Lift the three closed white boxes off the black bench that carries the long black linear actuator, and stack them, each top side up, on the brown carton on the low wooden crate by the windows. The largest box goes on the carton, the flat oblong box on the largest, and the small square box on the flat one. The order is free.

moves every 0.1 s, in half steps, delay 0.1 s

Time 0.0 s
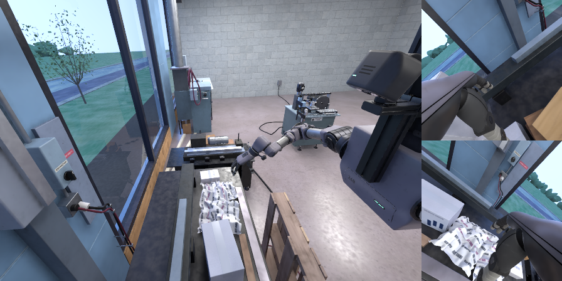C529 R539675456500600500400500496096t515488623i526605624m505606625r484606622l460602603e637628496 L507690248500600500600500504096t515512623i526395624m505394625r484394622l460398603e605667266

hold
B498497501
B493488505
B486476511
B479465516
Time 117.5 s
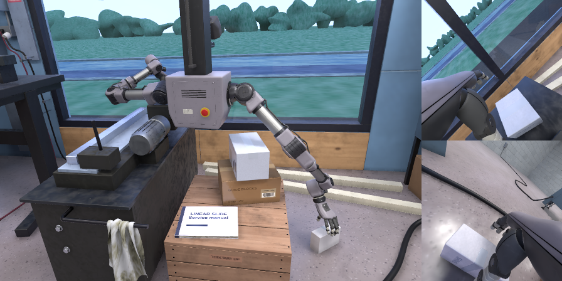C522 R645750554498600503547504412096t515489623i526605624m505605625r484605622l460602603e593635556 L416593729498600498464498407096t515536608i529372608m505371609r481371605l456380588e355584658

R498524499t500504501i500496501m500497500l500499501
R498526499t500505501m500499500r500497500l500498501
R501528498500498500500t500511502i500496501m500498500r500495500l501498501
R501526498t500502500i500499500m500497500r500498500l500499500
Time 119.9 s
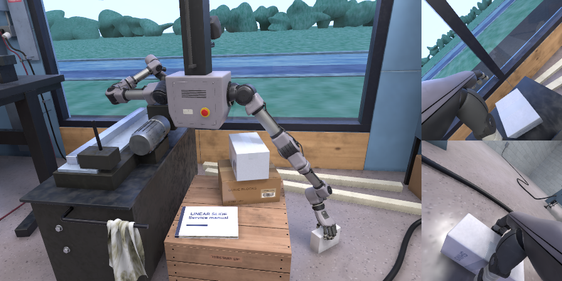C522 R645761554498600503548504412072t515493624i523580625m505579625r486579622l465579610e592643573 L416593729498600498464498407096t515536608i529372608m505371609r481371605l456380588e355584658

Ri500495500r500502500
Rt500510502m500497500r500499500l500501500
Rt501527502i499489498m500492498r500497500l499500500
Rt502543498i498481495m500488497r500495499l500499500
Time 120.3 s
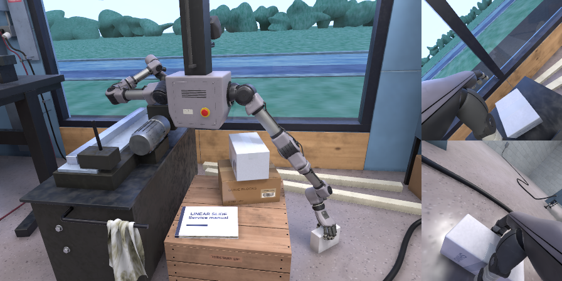C522 R645761554498600503548504412065t515498625i523577626m505578625r486579622l466577610e592643573 L417593729498600498464498407096t515536608i529372608m505371609r481371605l456380588e355584658

Rt502543495i498477494m500488497r500494499l500499500
Rt502539494i498474493m500485496r500493499l500498500
Rt502538493i498473492l500498500
Rl500498500
Rl500498500
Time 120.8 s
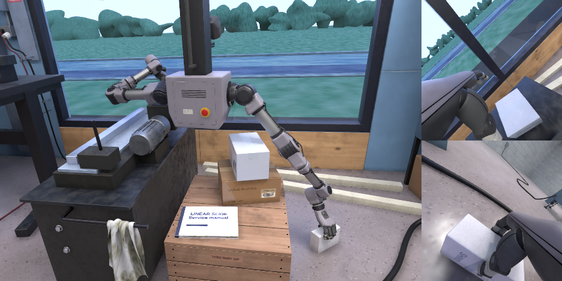C522 R645761554498600503548504412053t515507626i523575625m505576625r487576621l466576610e592643573 L416593729498600498464498407096t515536608i529372608m505371609r481371605l456380588e355584658

hold
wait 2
R500496500e499494497 L500496500e504506506
R500488500e499488497 L500490500e504498506
R502480501i498475493r500494499l500498500e501480498 L502482501e501486503
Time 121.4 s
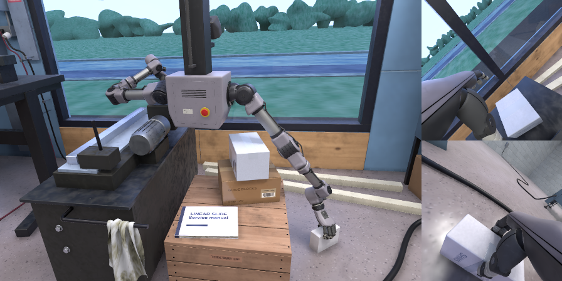C522 R644760554498600503548504412053t515507626i523575625m505575625r487576621l466576610e592642573 L416592729498600498464498407096t515536608i529372608m505371609r481371605l456380588e355584658

R504472500e501474498 L500476500e500474500
R503464497e499466487 L502470501e500468500
R503458497e498460486 L502464501e500462500
R503454499e497456481 L501458498e507474510
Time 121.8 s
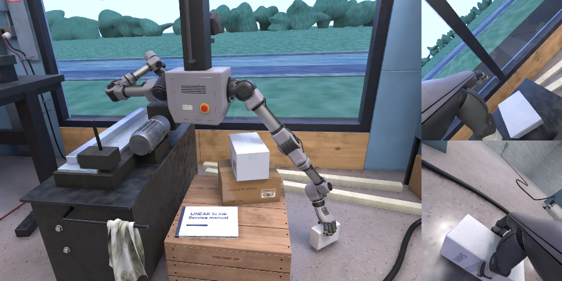C522 R644753554498600503548504412053t515507626i523575625m505575625r487575621l466575609e592635572 L416585729498600498464498407096t515536608i529372608m505371609r481371605l456380588e355577658

R502450501e498452471 L500452500e516494523
R502448501e498450471 L502450501e516490523
R504452500e498454484 L503458499e509476513
R503456499e501456494 L500460500e503464503
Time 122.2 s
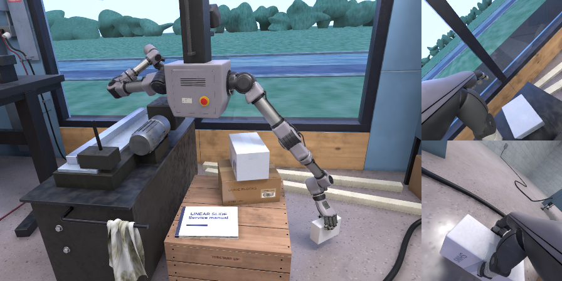C522 R644743554498600503548504412053t515507626i523574625m505575625r487575621l466575609e591626568 L416575729498600498464498407096t515536608i529372608m505371609r481371605l456380588e358574662

R501458498e499458497 L500460500e500460500
R500458500e499458497 L500460500e500460500
R503458499t503540493i498476493m500488497l499498500e500458496 L500460500e501462503
R503458499e500458496 L502462501e502462501
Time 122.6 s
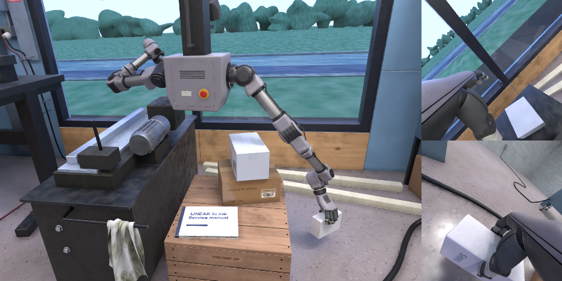C522 R644735554498600503548504412053t515507626i523575625m505575625r487575621l466575609e591617567 L416566729498600498464498407096t515536608i529372608m505371609r481371605l456380588e358566662

R503456499l499498500e501458494 L503460499e503464503
R503458499l499498500e500458496 L503460499e502462501
R503460499l499498500e501460498 L500462500e500460500
R502460501l499498500e499460497 L500462500e500460500
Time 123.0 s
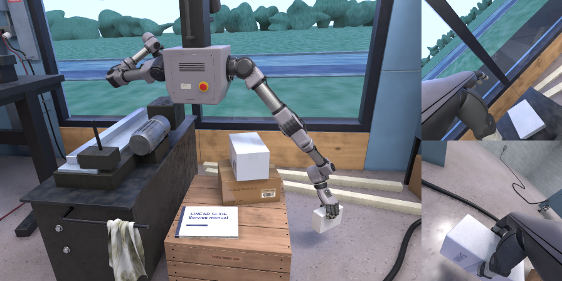C522 R644726554498600503548504412053t515507626i523575625m505575625r487575621l466575609e591608567 L416558729498600498464498407096t515536608i529372608m505371609r481371605l456380588e358557662

R502458501l499498500e499460497 L500462500e500462500
R503458499l499498500e499458497 L502460501e500460500
R503458499l499498500e499458497 L502460501e500460500
R503458499l499498500e500458496 L501460498e500460500
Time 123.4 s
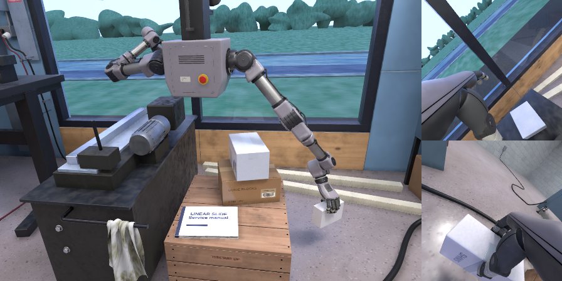C522 R644718554498600503548504412053t515507626i523575625m505575625r487575621l466575609e591600567 L416550729498600498464498407096t515536608i529372608m505371609r481371605l456380588e358549662

R503460499l499498500e498460499 L500464500e497458497
R503460499l499498500e500460500 L500464500e499460497
R502458501l499498500e500460496 L502462501e502462501
R502458501l499498500e499458493 L503460499e501462503
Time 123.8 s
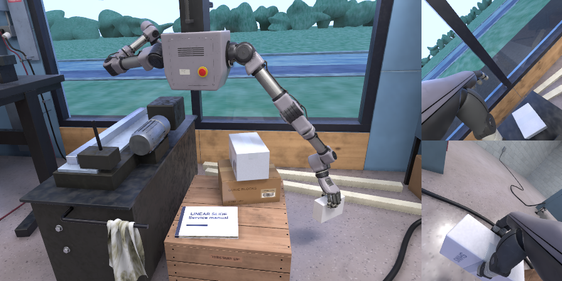C522 R644710554498600503548504412053t515507626i523575625m505575625r487575621l466575609e591592567 L416541729498600498464498407096t515536608i529372608m505371609r481371605l456380588e358541662

R503460499l499498500e500460500 L501462498e499458497
R501460498l499498500e500460500 L500462500e499458497
R501460498l499498500e498460499 L500462500e498460499
R503458499l499498500e500458496 L502460501e500460500
